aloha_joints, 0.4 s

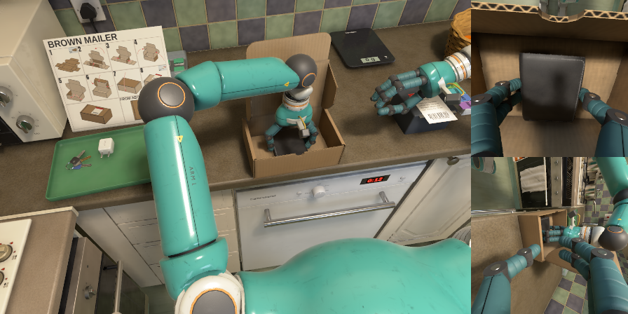R joints 132 102 -96 105 -16 67 107, 447 -203 1105, -2 87 -50, -2 50 87, 27, tips 0 -22 145, 12 22 147, -12 22 147. L joints 144 42 -102 91 -59 76 163, 482 -5 969, 0 1 -100, -3 100 1, 81, tips 0 51 145, 12 -47 147, -12 -48 147. Torso joints 391. Base. Camera -45 184 1617, 62 -5 -79, -14 -99 -5
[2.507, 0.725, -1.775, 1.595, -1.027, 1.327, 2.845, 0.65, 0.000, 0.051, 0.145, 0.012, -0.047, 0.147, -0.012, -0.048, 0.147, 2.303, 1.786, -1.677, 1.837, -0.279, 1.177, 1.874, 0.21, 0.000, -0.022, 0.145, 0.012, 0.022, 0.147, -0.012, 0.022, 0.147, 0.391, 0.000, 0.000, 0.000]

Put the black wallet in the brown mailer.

[2.507, 0.725, -1.775, 1.597, -1.029, 1.324, 2.847, 0.65, 0.000, 0.053, 0.145, 0.012, -0.049, 0.147, -0.012, -0.049, 0.147, 2.302, 1.786, -1.677, 1.837, -0.279, 1.177, 1.874, 0.22, 0.000, -0.023, 0.145, 0.012, 0.021, 0.146, -0.012, 0.022, 0.147, 0.391, 0.000, 0.000, 0.000]
